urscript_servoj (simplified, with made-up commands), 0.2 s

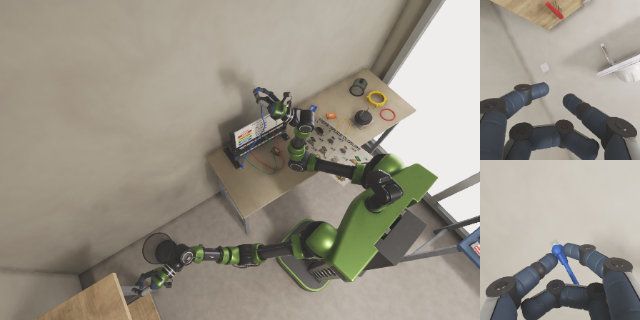R joints -24 71 111 15 -69 110, 660 12 1699, 100 3 9, 7 -87 -49, 0, tips 0 -11 146, 12 12 147, -12 -22 98. L joints 52 48 88 -61 -55 -87, 480 899 1363, 41 87 -27, -70 49 52, 0, tips 0 12 145, 12 -21 147, -12 22 97. Torso joints 648. Base. Camera 141 541 2552, 36 -27 -89, -68 -73 -5
right: servoj([-0.4257, 1.2337, 1.9399, 0.2551, -1.2041, 1.9269])
right: rq_move(255)
right: set_thumb([0.000, -0.011, 0.146])
right: set_index([0.012, 0.012, 0.147])
right: set_middle([-0.012, -0.022, 0.098])
left: servoj([0.8993, 0.8417, 1.5280, -1.0664, -0.9642, -1.5162])
left: rq_move(255)
left: set_thumb([0.000, 0.012, 0.145])
left: set_index([0.012, -0.021, 0.147])
left: set_middle([-0.012, 0.022, 0.097])
set_torso([0.648])
set_base([0.000, 0.000, 0.0000])

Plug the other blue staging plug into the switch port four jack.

right: set_thumb([0.000, -0.001, 0.142])
right: set_index([0.012, -0.005, 0.140])
right: set_middle([-0.012, -0.022, 0.097])
left: set_index([0.012, -0.021, 0.146])
set_base([0.000, 0.000, 0.0003])
